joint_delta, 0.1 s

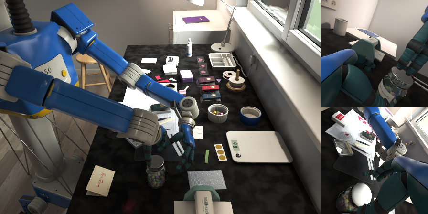R joints 108 53 -128 75 -7 53 89, 619 -160 142, 0 0 -100, 0 100 0, 74, tips 15 3 124, 21 91 125, 4 91 125. L joints 54 9 -25 43 99 -60 -5, 651 -109 74, -48 -77 -42, -85 53 0, 92, tips 15 7 124, 21 -100 126, 4 -101 125. Torso joints 513. Camera 852 -677 724, -30 75 -58, 94 35 -3

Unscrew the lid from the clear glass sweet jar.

R499499500500500499499501t500500500i500501500m500500500 L498499499502499502501499t500499500i500501500m500500500
